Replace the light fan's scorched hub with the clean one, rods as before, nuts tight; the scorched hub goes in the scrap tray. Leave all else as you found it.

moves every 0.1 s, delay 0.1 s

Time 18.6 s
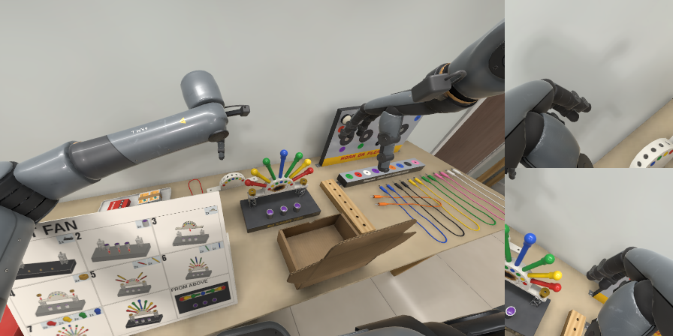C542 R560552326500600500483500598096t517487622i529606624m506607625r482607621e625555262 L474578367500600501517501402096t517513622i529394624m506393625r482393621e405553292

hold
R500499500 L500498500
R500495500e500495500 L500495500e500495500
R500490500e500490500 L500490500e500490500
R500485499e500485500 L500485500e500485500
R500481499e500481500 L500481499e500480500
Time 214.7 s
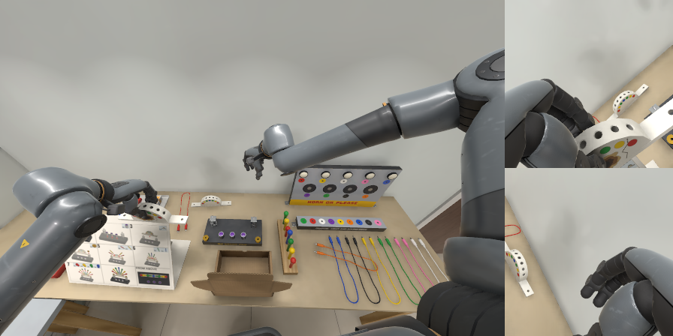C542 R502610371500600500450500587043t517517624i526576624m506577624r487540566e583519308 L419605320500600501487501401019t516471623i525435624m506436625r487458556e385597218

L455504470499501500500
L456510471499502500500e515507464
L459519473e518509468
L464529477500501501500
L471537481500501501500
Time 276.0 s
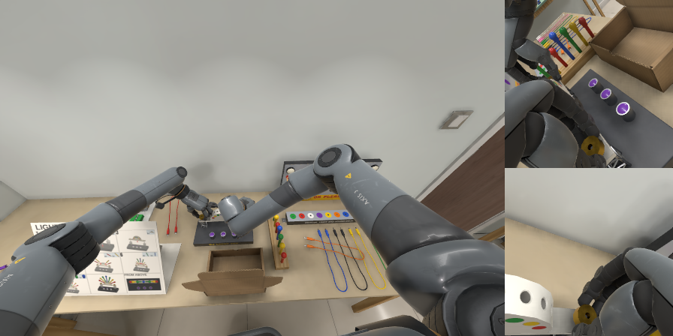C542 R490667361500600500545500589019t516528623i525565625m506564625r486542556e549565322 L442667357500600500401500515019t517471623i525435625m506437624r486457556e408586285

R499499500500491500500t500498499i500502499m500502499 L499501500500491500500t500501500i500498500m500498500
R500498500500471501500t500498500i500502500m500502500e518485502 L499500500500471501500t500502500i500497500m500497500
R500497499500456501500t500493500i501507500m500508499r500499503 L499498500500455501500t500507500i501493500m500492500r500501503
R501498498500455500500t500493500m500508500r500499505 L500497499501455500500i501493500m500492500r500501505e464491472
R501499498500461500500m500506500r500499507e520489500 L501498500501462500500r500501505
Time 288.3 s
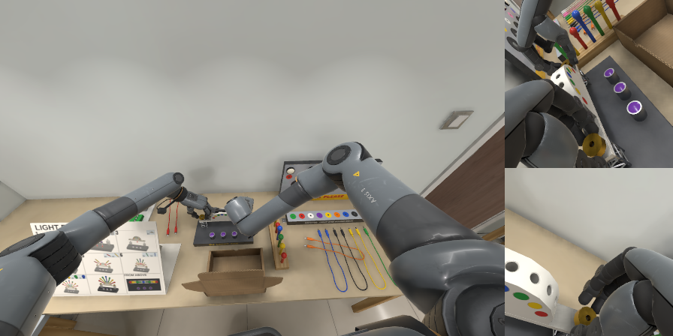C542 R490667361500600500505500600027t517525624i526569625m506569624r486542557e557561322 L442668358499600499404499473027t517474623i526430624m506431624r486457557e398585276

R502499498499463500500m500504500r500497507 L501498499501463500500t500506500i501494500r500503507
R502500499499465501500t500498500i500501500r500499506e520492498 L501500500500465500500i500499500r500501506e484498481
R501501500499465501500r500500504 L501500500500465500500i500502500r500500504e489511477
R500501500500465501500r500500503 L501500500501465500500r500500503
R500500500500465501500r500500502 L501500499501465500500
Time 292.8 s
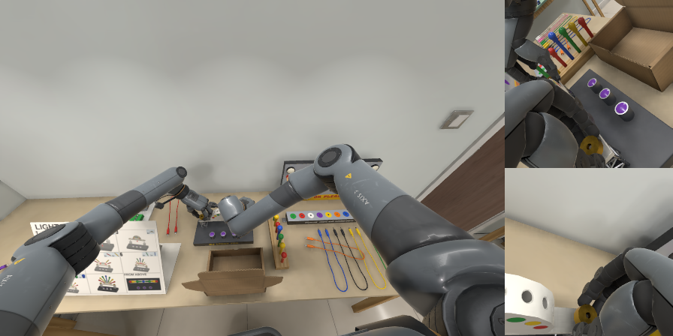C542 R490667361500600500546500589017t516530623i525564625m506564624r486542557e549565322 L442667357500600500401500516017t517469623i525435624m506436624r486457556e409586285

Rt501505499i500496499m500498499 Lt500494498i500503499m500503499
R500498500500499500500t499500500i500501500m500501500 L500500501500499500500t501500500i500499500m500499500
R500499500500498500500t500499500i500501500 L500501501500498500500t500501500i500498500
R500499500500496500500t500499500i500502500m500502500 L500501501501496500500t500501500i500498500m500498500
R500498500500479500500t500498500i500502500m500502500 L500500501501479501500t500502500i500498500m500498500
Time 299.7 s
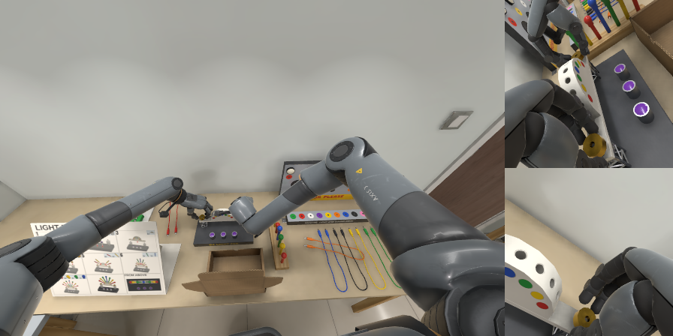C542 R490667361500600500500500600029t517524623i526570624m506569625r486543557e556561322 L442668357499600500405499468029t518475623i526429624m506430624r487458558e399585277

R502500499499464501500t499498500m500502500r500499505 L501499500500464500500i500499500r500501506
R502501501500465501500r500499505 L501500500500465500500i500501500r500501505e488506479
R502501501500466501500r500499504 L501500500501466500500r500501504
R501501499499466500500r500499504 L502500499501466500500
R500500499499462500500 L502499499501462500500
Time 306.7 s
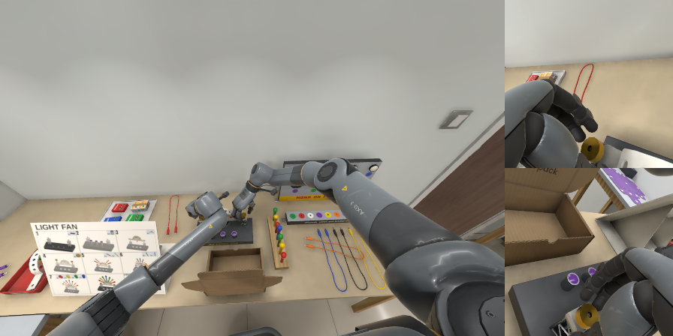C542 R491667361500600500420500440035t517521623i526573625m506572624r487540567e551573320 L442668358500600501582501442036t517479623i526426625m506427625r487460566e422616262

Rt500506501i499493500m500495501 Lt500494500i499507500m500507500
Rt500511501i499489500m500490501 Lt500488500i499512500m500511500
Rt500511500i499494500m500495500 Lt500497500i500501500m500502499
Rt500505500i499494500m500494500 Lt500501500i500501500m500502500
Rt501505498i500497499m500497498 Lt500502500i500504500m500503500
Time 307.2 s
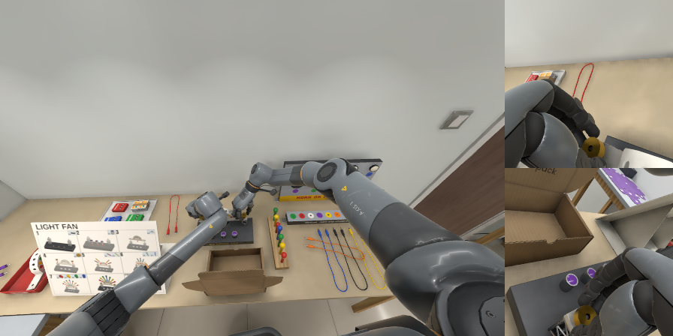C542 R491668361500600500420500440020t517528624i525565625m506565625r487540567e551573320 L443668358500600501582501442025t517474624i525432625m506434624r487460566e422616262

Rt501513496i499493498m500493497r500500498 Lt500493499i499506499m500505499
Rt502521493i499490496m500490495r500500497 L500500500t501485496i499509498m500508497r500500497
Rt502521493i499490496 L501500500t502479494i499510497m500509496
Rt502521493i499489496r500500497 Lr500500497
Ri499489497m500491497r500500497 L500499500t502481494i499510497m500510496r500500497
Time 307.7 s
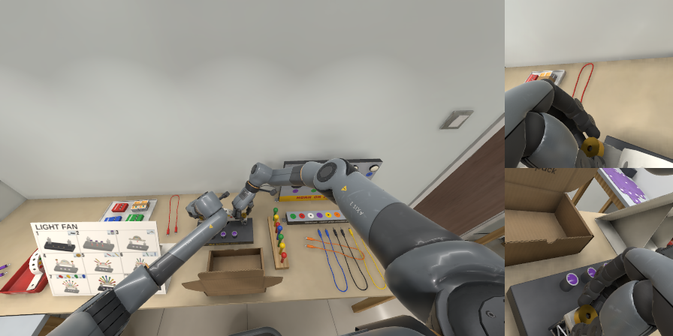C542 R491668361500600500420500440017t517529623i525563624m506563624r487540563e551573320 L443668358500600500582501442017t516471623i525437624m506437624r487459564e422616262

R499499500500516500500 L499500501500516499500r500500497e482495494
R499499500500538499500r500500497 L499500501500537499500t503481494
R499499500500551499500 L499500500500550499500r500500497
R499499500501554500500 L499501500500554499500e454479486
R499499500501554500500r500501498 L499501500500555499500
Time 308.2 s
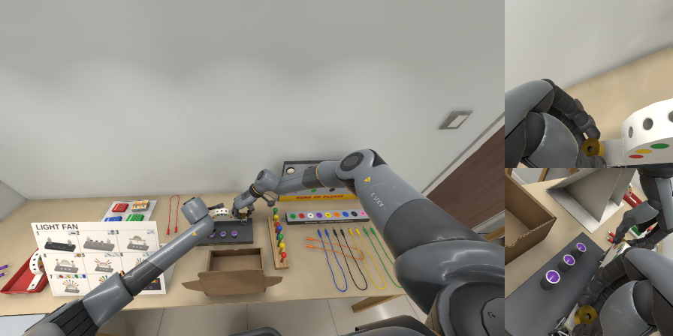C542 R490668361501600500400501504017t516529623i525562625m506563624r487540560e567565320 L443668358500600500529500404017t517472623i525438624m506438624r487459559e405610256

R499498500501553500500 L499500500500554499500m500508497r500499498
R499498500501550500500 L499500500500550499500e468459513
R499498500500544500500r500501498e496493502 L498501500500544499500
R499498500500540500500 L498501501500540499500t501480494r500499499
R500498500500538499500e487500503 L497500501500538499500
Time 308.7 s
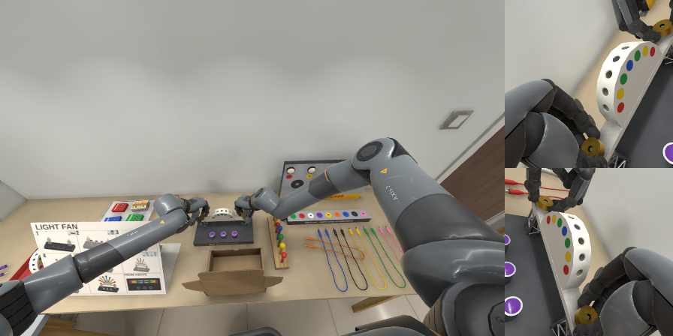C542 R490668360499600499440500580017t514530623i525562625m506564625r487542557e569560320 L443668357500600500444499417017t519472623i525438624m506439624r487458557e391589264

R500498500501535499500 L497500500500536499500
R499498500501535499500t505520494m500489495r500501500e481505503 L497500501500535500500
R499498501500538499500 L498500501499538500500
R499498501500542499500 L498500500499543499500
R500498500500535498500e478511500 L499500500500535499500t498481494i499511496m500507497
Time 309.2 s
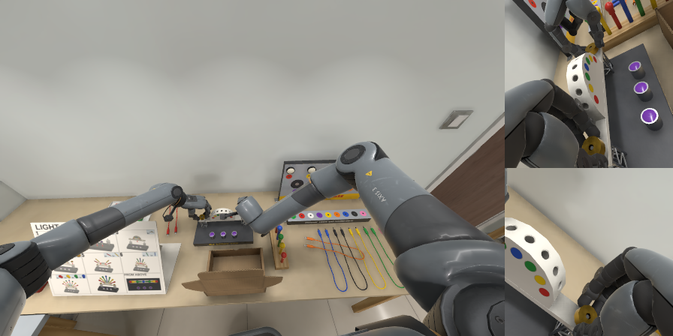C542 R490668361499600500508500600017t516530623i525563625m506564625r486543556e560565321 L442668357500600500403499474016t519470623i525436625m506439624r486458557e397584277

R500498500500517498500 L499500500500518499500
hold
R500498499t505519494
hold
R500498500500500500500 Lt497482494
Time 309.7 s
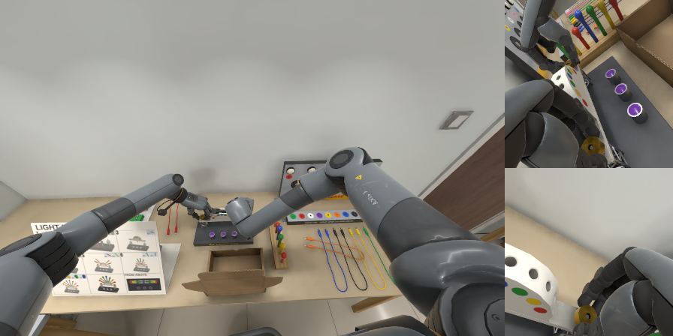C542 R490668360500600500523500597017t516530623i525563625m506564625r486543556e556567321 L442668357500600500401500489017t519470623i525436624m506438624r486458557e401585279

hold
R499498501500510500500 L499500499500510500500t499475490i499515495m500512495
R499498501501529500500 L499500499500529500500t500473489i499516494m500513494
R500498501500532499500e481512497 L500500499500532500500m500514494
R500498500500517499500 L500500499500518500500
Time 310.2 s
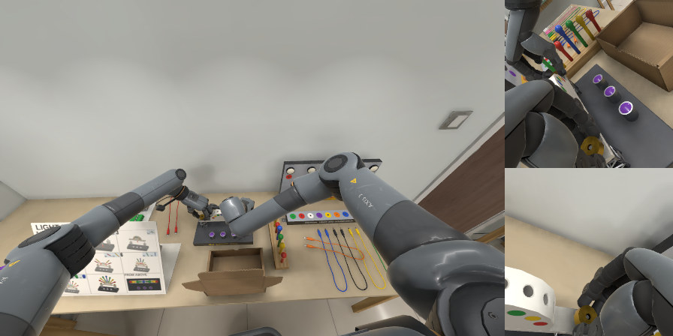C542 R490668360500600499551501586017t515529623i525562625m506563625r486543556e551571320 L442668357500600500402500519016t517469623i525436624m506438624r486458557e410586286

hold
L500499498
R500498500500501500500
Rt507520494i499491497
hold
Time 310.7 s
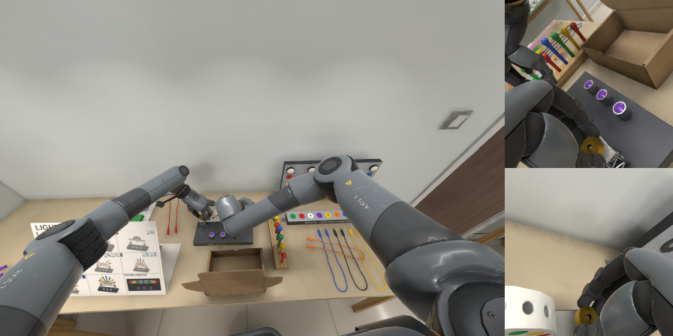C542 R490668360500600500555500584017t515529623i525562625m506563625r486543556e550571320 L442668357500600500403500523016t517469623i525436624m506438624r486458557e411585287

Rt504511497i500496498m500495498 Lt500486496i499508498m500507497
R500498500500499500500t499500500i500499500m500499500 L500500499499500500500t500499500i500501500m500501500
Rt500499500i500501500m500501500 L500500499499499500500t500501500i500499500m500499500
R500498500500498500500t500499500i500502500m500502500 L500500498500498500500t499501500i500499500m500498500
R500498499500485500500t501499500i500503500m500503500 L500499499500485500500t499501500i500498500m500497500
R500497498500463500500t501498500i500503500m500503500e523481504 L500498501500464501500t499502500i500498500m500497500
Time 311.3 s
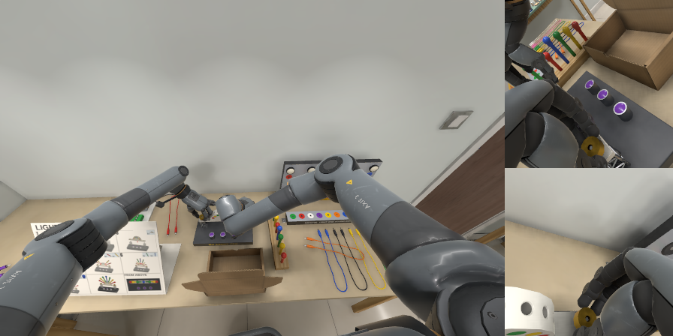C542 R490668360500600500550500586022t514526624i525563624m506565625r486543556e551571320 L442668357500600500402500519020t518472623i525434625m506437624r486458557e411585287

R501497497500453501500t501493499i501509500m500508499r500499504 L500497501501453501500t500508500i501491500m500490500r500501504
R502498496500455501500t502492499r500499505e528480501 L500497501501455501500i501491499m500490499r500501505e464492471
R502500496499459501500t502495500m500505500r500499505e524484499 L501498501501459500500t500506500m500493500r500501505
R501502498499462501500t501499500i500503500r500499505e521489498 L501500502501463500500i500499500m500498500r500501505
R501503500499464501500r500499505 L502502500501465499500m500501500r500501505e489510480
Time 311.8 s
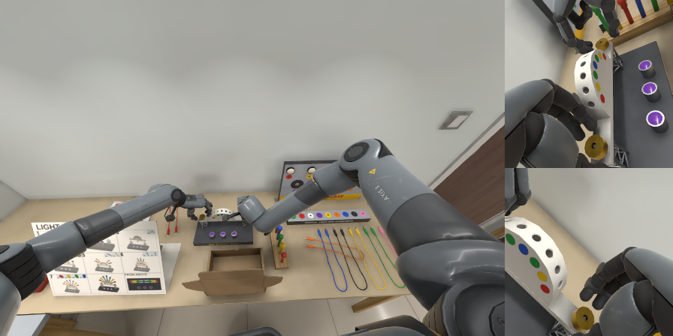C542 R490667360500600500475500597038t516519623i526572624m506573624r487542562e563561322 L442667358499600499417499444038t517479623i526424624m506425624r487459562e393583273

R500503500499464500500r500499504 L502502500501466499500i500502500m500501500
R500503498500469500500t500501500 L501501500501470500500i500502500
R501503497500482501500 L501500500501482500500i500501500r500500501
R501501499r500500501
hold
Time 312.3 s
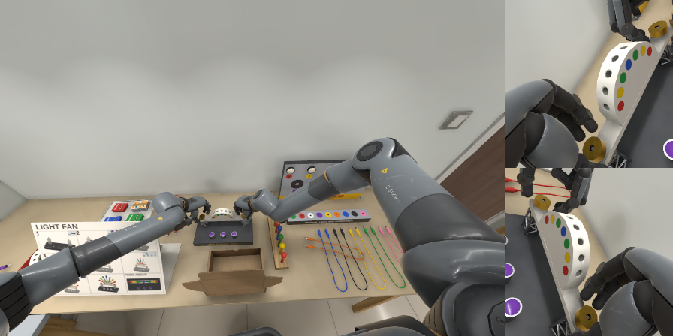C542 R491668360500600501432500573037t517520623i526573625m506573625r487541566e570560320 L443668358500600500452500412037t517480623i526427624m506426624r487460566e390590263

hold
hold
hold
hold
R500499499 L501499499
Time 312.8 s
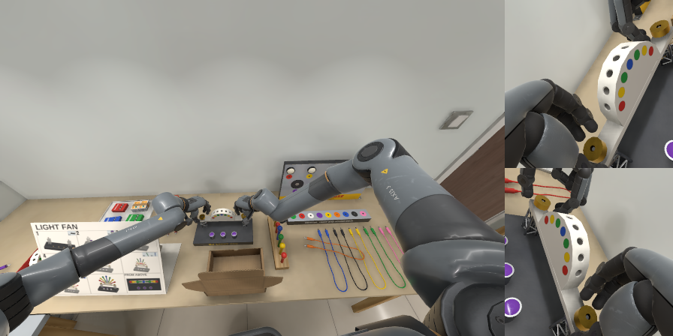C542 R491668360500600500432500573037t517520623i526573625m506573625r487541567e570560320 L443668358500600500452500412037t517480623i526427624m506426624r487460567e391590263

hold
L500500500
hold
Ri500499500m500499500 Lm500501500
R500500500t500506500i499494500m500493500 L500500499t500494500i499506500m500506500
Rt500511500i499489500m500488500 L500500498t500489500i499511500m500512500
Rt500511500i499490500 L500500498t500489500i499511500
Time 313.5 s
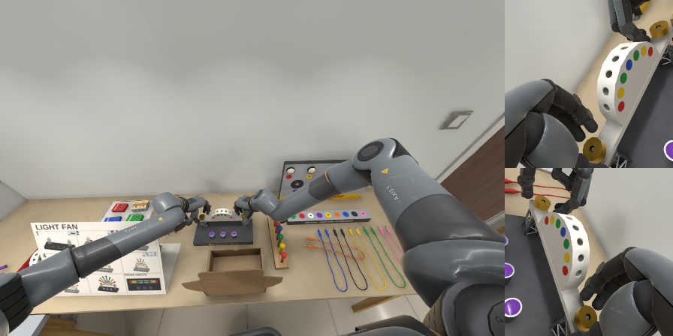C542 R490667360500600500432500573031t517523623i526570625m506570625r487541567e570560320 L443668358500600500452500413032t517478623i526429625m506429624r487460567e390590263

R500500500t501505499i500498499m500497499r500500499 Lt500496499i500502499m500502499
Rt501512496i500496498m500495496r500500497 Lt501487496i500505498m500504498r500500498
R501500500t502521492i499492496m500491494 Lt503476491i499511496m500509495r500500497
Rt502522492i499490497m500489495r500500497 Lt503472490i499514496m500512495
Rt502521493i499489497m500488496r500500497 Lt503473490i499515496m500512495r500500497
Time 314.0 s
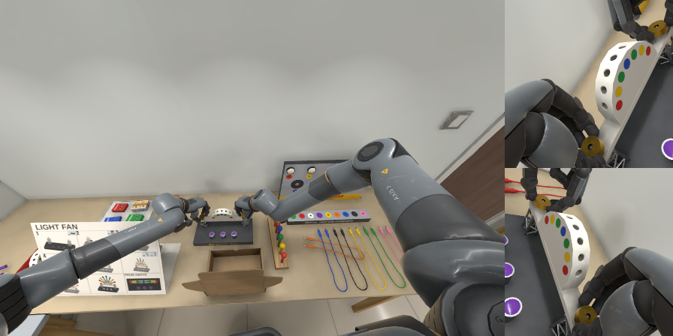C542 R491668360500600500432500573017t517531622i525564623m506565624r487541564e570560320 L443668357500600500452500413017t517470622i525435624m506436623r487460564e390591262

Rt502516495i499492498m500490497r500500497 Li499515495m500512495r500500497
Rr500500497 Lt504473489
Rt502517495r500500497 Lm500512495r500500497
hold
R500499500500510500500r500501497 L501499500500510500500
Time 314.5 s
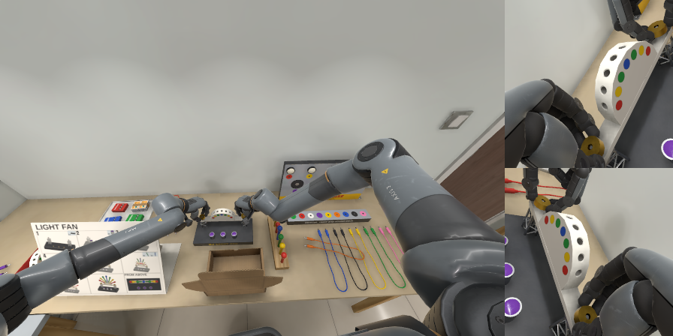C542 R491668360500600500432500573017t517530623i525564624m506565624r487541560e570560320 L443668357500600500452500413017t516470623i525436624m506437623r487460560e390591262

R499499500500523500500e489498503 L500499500500524500500r500499498
R500499500500530499500 L500499500500530500500
R501499500500521499500t503519493i499492498m500490496r500501499 L501499500500520499500
Rt505522492i499491497m500488495 L501499500500508499500r500499498
Rt507525490i499490497m500487494r500501499
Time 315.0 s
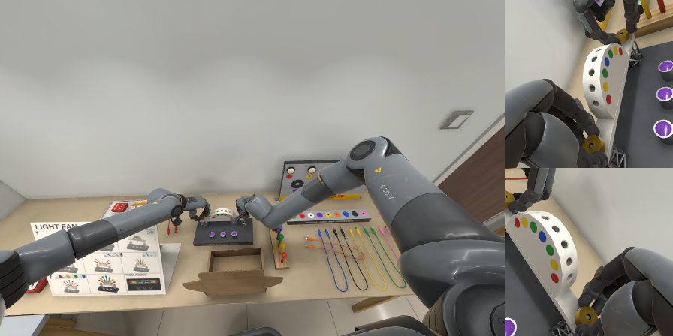C542 R491667359500600500461500592017t513530623i525562624m506565624r487542557e567560321 L443668357501600500425501434016t521469623i525435624m506439623r487459558e391582270

Rt508527490m500486494 Lt498474490i499516495m500509496r500499499
Rt506521492i499491497m500488495 Lt498479492i499513496m500508497
Rt502508498i500497499m500495498 Lt499492498i500505499m500503499
R502499501500501500500t500499500i500501500m500501500 L502498499t500501500i500499500m500499500
Rt500499500m500501500 Lt500501500i500499500
R501499500t500499500i500502500m500502500 Lt500501500i500498500m500498500r500501500
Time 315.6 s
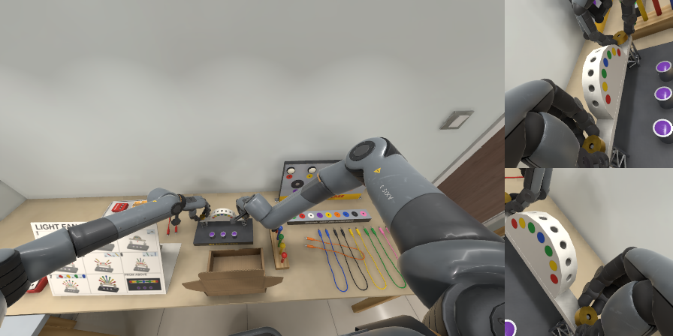C542 R491667360500600500461500592019t513529623i525564624m506566624r486543556e567560321 L443668357501600500425501434019t521471623i525434625m506437624r486458557e391582270

Rt500498500i500502500m500502500 Lt500501500i500497500m500498500
Rt500495500i500505500m500505500r500499502 Lt499504500i501495500m500494500r500501501
Rt502489500i501512500m500509500r500499505 Lt497512500i501490500m500487500r500501505
Rt503490500i501512500r500497506 Lt496513500i501492500r500502506
Rt503493501i501507501m500506500r500498507 Lt497508500m500492501r500501506
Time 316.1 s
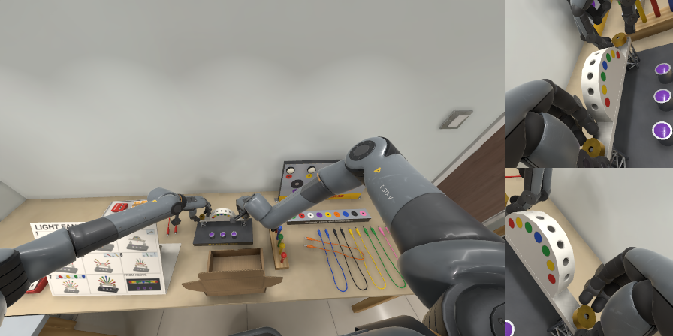C542 R490667360500600500462500592035t514521623i526573624m506573625r487542559e566560321 L443667357501600500425501434035t520479623i526427625m506428624r487459559e390582270

Rr500499505 Lt498502500r500500505
Rr500500504 Li500497500
Rt501500500 Lr500500503
Li500497500
Lr500500501
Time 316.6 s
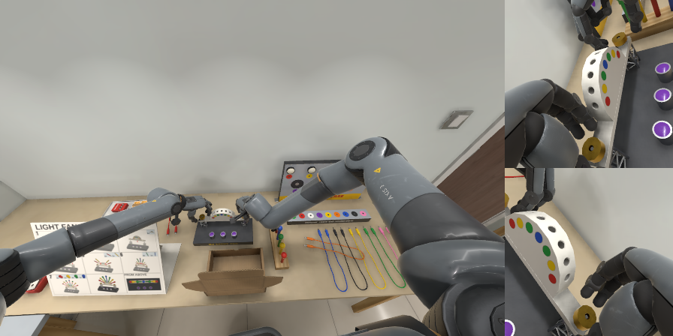C542 R490667360500600500462500592044t517517624i526577625m506577625r487540566e566560321 L443667357501600500425501434044t517483623i526424624m506423625r487460567e390582270

R500499500 Li500497500
L500499500i500497500
R501498500 L500498500
R501496500 L501496500i500497501
R500488500 L501489500
R501481500500499500500 L500482500i500499500
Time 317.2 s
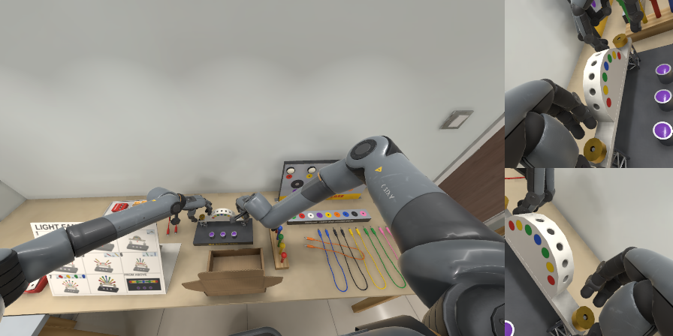C542 R490665360500600500462500592044t517517623i526577625m506577625r487540566e567558321 L443665357501600500425500434045t517483623i527420625m506423625r487460567e389581269

R508478497500494500500 L497475501i500502500
R516479492500488500500 L493470502
R527485488500482500500e533481490 L486467505i500502500
R536491485500476501500e539484485 L479466507
R540494483499473501500e541489481 L476465508
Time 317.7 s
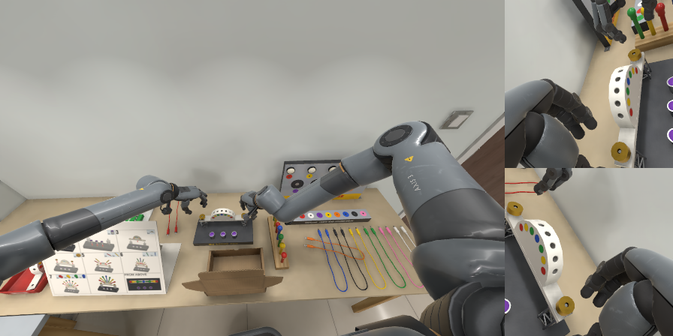C542 R501655355500600501439499579044t517517623i526577625m506577625r487540566e581549317 L437649359500600500425501434044t517483623i526423625m506423625r487460567e385573267

R540495482499472500500 L475464509
R540496482499472500500 L474464508
R540496482499472500500 L475465508
R537496484499474500500 L477468507500499500500
R532497487499478500500 L480473506
